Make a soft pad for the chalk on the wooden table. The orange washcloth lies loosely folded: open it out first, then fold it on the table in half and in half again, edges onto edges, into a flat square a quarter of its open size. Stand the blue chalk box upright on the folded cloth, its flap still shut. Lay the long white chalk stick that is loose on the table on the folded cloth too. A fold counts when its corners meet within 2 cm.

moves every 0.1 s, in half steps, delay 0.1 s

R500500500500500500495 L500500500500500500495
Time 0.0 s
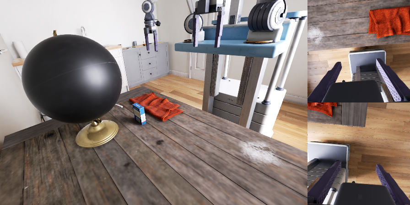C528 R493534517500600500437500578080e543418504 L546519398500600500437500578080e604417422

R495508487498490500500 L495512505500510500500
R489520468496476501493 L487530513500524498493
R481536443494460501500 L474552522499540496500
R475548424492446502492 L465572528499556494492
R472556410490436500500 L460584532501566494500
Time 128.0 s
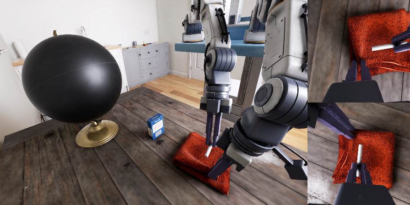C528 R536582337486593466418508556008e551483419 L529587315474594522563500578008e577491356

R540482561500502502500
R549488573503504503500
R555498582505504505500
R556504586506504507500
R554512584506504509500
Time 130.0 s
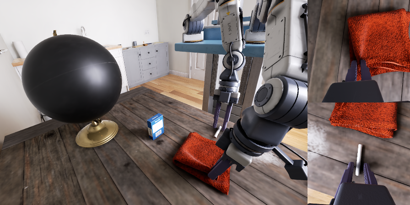C528 R554588364480594473419500559024e564468423 L529587315474594522563500578008e577491356

R488452494519450502508
R482464492520434508500
R479472488521428510503
R478478484519424510500
R479482480514422509500
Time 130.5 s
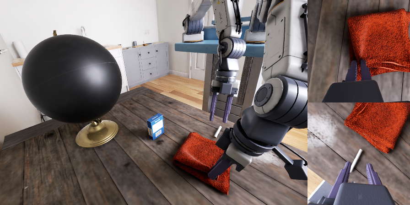C528 R550580362487597479402490515035e559464425 L529587315474594522563500578008e577491356

R483486469506422507500
R488490456497422503500
R493494440489422498500
R497496431483422496503
R500498428480424494500
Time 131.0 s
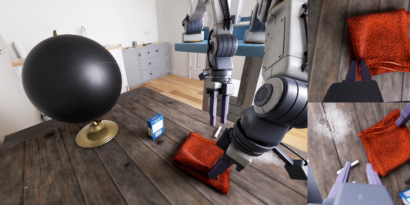C528 R548578352500596472410488458038e553467424 L529587315474594522563500578008e577491356

R503498430478426495500
R502498438482432494500
R501498449485444495500
R501498469489464496500
R501498485
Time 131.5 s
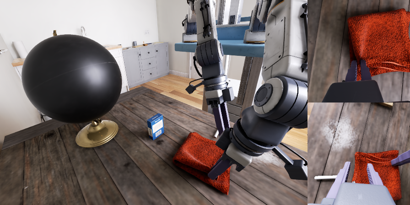C528 R548578339519592465438483424038e546477421 L529587315474594522563500578008e577491356

hold
hold
hold
R502516498506498507497
R503532495509498514496
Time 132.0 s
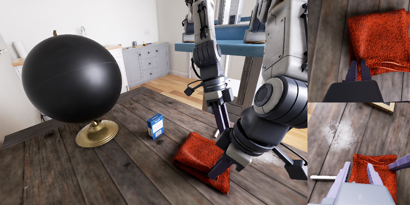C528 R548578339519592465440483422035e546478421 L529587315474594522563500578008e577491356

R503546495511498514500
R501544496508498510500
R499542496
R500538498501500504500
R500524498
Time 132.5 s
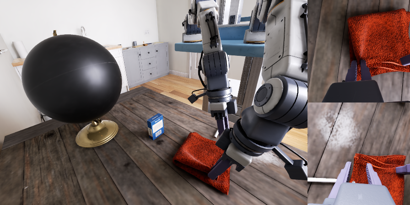C528 R548588338513595471442483420034e548489419 L529587315474594522563500578008e577491356

hold
R500502500
hold
hold
hold
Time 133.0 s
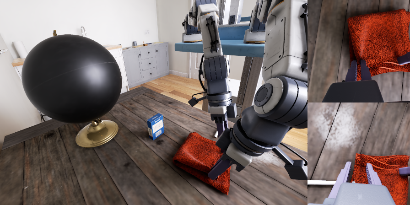C528 R548589338512595470442482420034e549490419 L529587315474594522563500578008e577491356

R498498498500500500497
R497498495
R496498493500500500497
R496500493500500500497
R494500493500500500497
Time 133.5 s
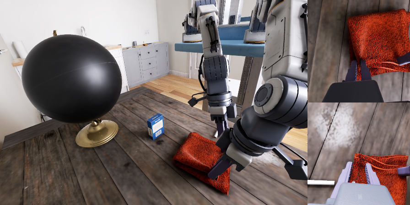C528 R548589337512595470442482420028e548491418 L529587315474594522563500578008e577491356

R495500495500500500497
R495500495500500500497
R497498495500500500497
R497500495500500500497
R497500497500500500497
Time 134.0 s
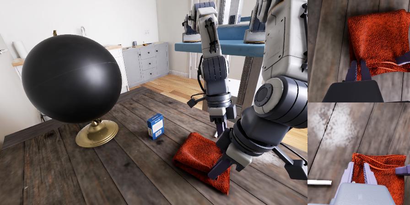C528 R547589335512595470442482420021e548493418 L529587315474594522563500578008e577491356

R500500500500500500497
R500498502500500500497
R503490503500500500497
R503482505500500500497
R503484505500500500497
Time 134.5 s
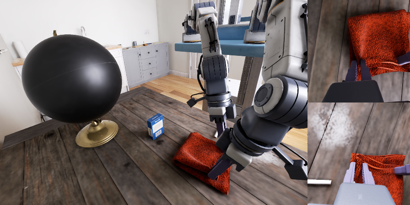C528 R547587336512595470442482420013e548491418 L529587315474594522563500578008e577491356

R502490502500500500497
hold
R500498500500500500497
hold
hold
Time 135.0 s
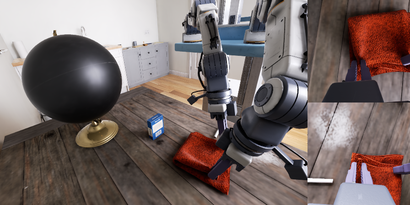C528 R547586336512595470442482420009e548490419 L529587315474594522563500578008e577491356

R500500500
R500498500 L498498502
R493480506497498497500 L495480505
R484458512494496493500 L488460509498498500500
R473438518492496492500 L478440513498496500500
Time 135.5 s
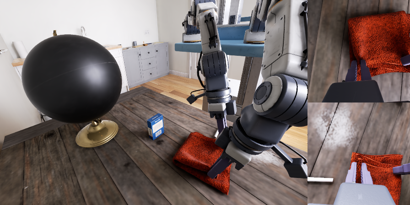C528 R546583337514594469443482420009e547486419 L528584316473594522563500578008e577487357

R466432522492496490500 L473434516500494500500
R459432528492496492500 L466434520500494500500
R452438531492496494500 L461438525500494500500
R447444537495496495500 L455444529
R441452538497496497500 L449450530500496500500
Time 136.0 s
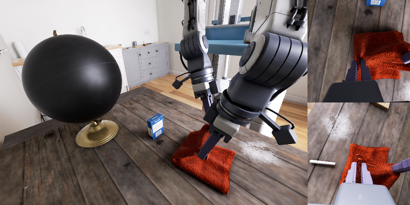C528 R537569343520591463444480420009e539470425 L520570320473594520559500581008e574476362

R437456541497498497500 L447454530502496500500
R437460541498498498500 L445454531500494500500
R439462538498498498500 L449458528
R446466535 L453462527500496502507
R463478525500498498500 L469474517
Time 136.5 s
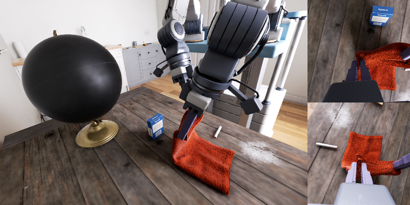C528 R523560351522590462445479419009e532461432 L509560327472594519557500582006e569471367

L485486507500498500507
L496496501
hold
hold
hold
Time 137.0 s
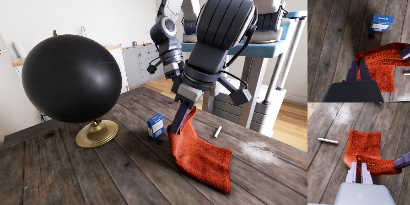C528 R521558353523589462445479419009e530460433 L507558328472594519556500583006e568471368

hold
R520504489 L519506485
R537510475502500502500 L537510473
R555516463503500503500 L555516461
R561522460503502503500 L562518455
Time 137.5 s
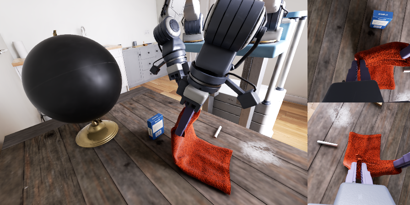C528 R526560349522590462446479419009e533462431 L512560325472594519556500583006e570471366

R561526462503502503500 L562526457
R559534462503502503500 L560532458
R556540465505500503500 L553540463
R550548468505502503500 L549546464
R545552473505502503500 L542554470
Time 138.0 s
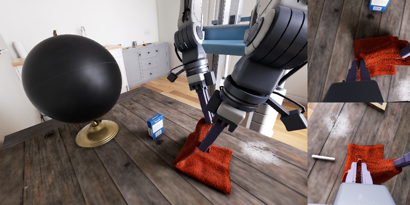C528 R538567341520591464445480419009e540471425 L524567316472594520556499583006e576475360

R539556475505502503500 L537556473
R536556478505500503500 L532556477
R531550481505500503500 L528550479
R522534489 L517534486
L509516494
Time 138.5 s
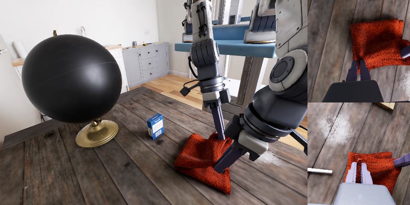C528 R545578336517593467445481418009e545483420 L531578311472594519556500583006e579484356

hold
R504502501
hold
R502504502
R502512500502498502500 L502508498500498500500
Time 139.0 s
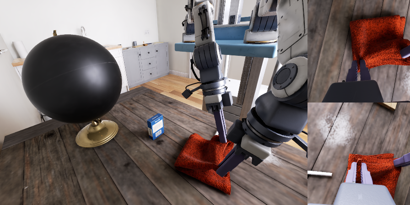C528 R545579336517593467445481418009e545483420 L532579311472594519556500583006e580484356

R502522498502496502500 L505518495500496500500
R503530497504494501500 L506526492498492500500
R502532498504494501500 L506528492498492498500
R502532498504494501500 L507528494498492498500
R502532498502494502500 L507526494498492498500
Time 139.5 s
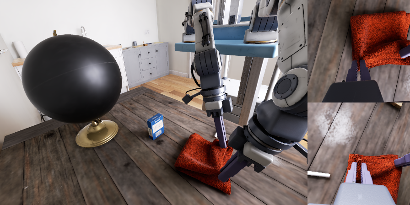C528 R545585335517594470449482416009e545491419 L533585310472594517552500585006e580487355

R502522498502496502500 L505518495
hold
L500502500500500500500
L500500500
hold
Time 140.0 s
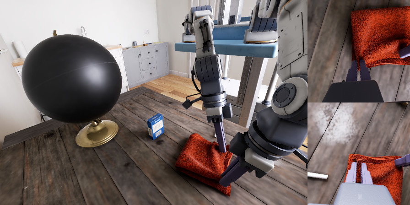C528 R545587335517594471451483415009e545495419 L534587310472595516550500587006e580488355

hold
hold
hold
R504498499 L502498498
R505496497 L503498497
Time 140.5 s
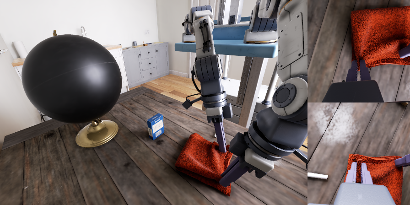C528 R545587335517594471450483415009e545495419 L534587310472595516550500586006e580488355

R509496496 L505498495
R509496496500500500503 L503498495500500500510
R508498500 L501498496500500500505
R505498505500500500512 L499500496500500500510
R504498509 L499500496
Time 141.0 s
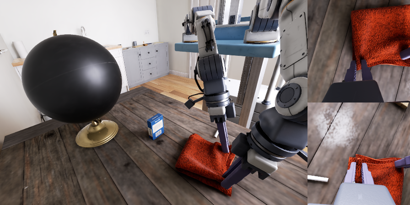C528 R547587335517594471451483415024e546495418 L534586309472595516550500586013e581489355

R504498509500500500512 L499500496500500500519
R504498509 L499498494
R504498509 L497496495
R503486505 L497484497
R503470505 L498472498
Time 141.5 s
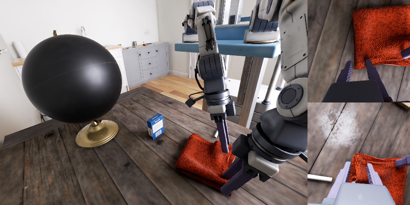C528 R548586337517594471451483415036e547491419 L534586307472595516550500586032e581490355

R499456506500502500500 L500458500
R496450509500504500500 L504452499
R486444518500508500500 L508448500
R476440522500512500500 L513444501
R471440525500514500500 L515446503
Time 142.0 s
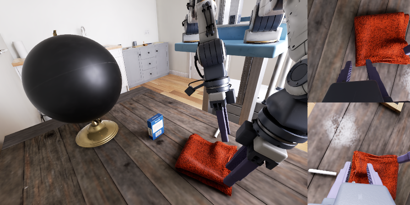C528 R546575339516594470447483417036e546478421 L535575307472595516550500587032e582481356

R474448522500512500500 L515454501
R485466516500508500500 L508470500
L504486501
hold
hold
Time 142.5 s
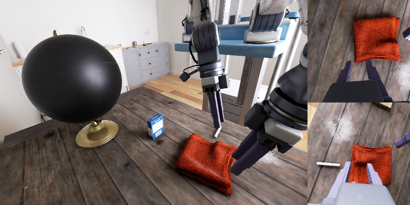C528 R543568342514594469442483420036e545470424 L537569308472595516550500586032e583476356

hold
R485498507504514501500 L503500512501490496500
R471494515508530500503 L506500525501480494500
R454488525513550501500 L509500541502468489500
R446486533516560500504 L513500550501462487500
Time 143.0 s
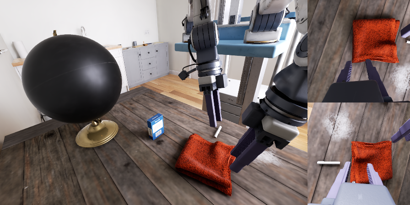C528 R538567344509595471430486430039e545468425 L538569311473595514541498591032e583470359

R440486536518568500500 L514500554503456487500
R439486538518570500500 L515500558503456487497
R439484538516570500500 L517500558503454485500
R439484538516570500504 L517500560503454485500
R437488539512572499500 L516502564504452483500
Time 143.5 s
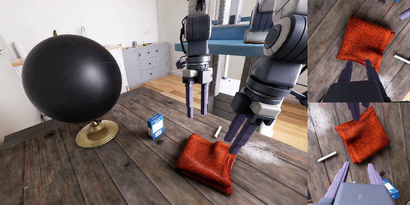C528 R525564353497599483404492473045e542466426 L541569324480598508507494600029e581458366

R439492538506572501500 L519506567504448483500
R438496536498572500500 L521512573504442483500
R438500534492572502503 L522516579504438481497
R437504530484570502500 L523520583503436479500
R437508530478568503500 L524522587505434478500
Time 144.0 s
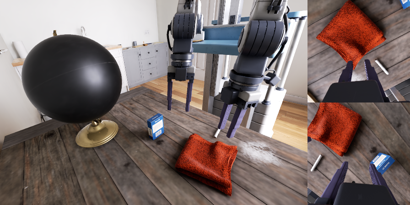C528 R511563361488598486404493528048e537462429 L546572340491600504462493592026e578451374

R439508530475566506500 L526522587505432478500
R441508530475566506500 L526522587505434478500
R448506526477558505500 L521520575504442481500
R458506522480546502500 L516516562503452485500
R474504514488528503500 L510510537502470491500
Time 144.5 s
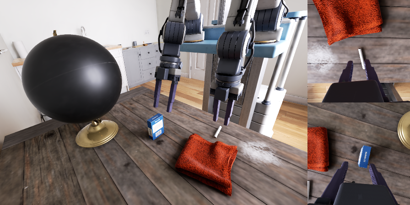C528 R498565367476594476427499569048e534457434 L550577358504600506424499565026e572449380

R487502507494514501500
hold
L500500502500498500500
hold
hold
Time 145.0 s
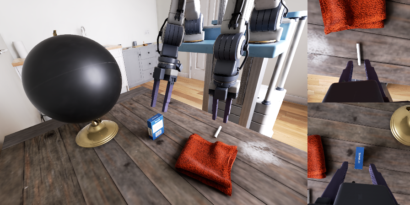C528 R497565368474593475432500573048e533456434 L551577360505600507420500560026e572449381

R495520495 L500522500
R488542490 L500542500500500500497
R482562486 L502558502
R482566484500498500497 L503558503
R484562485 L503554503
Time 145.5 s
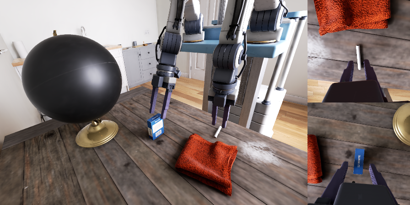C528 R494574365474593475432500573045e531464431 L551586361505600507420500560023e569455378

R485554487 L500546502
R490534492 L500528502
R495516495 L500512502
hold
hold
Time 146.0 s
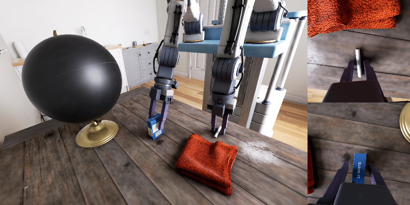C528 R492581364474593475431500573045e529471428 L551592361505600507420500560023e567460376

hold
R500498500500500500497 L500500500500500500497
hold
R500500500500500500497 L500500500500500500497
hold
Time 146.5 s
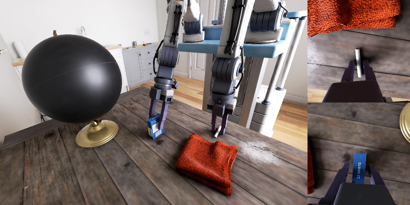C528 R492581364474593475431500573039e529471428 L551592361505600507420500560017e566460376

R500500500500500500497 L500500500500500500497
hold
R500500500500500500497 L500500500500500500497
hold
R500500502500500500497 L500500500500500500497
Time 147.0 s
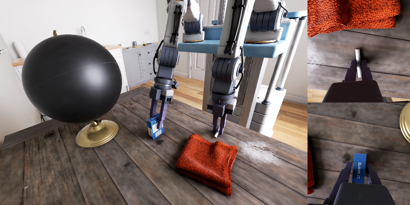C528 R492581364474593475431500573033e529471428 L551592361505600507420500560011e566460376

hold
R500498500500500500497
hold
R500500500500500500497
hold
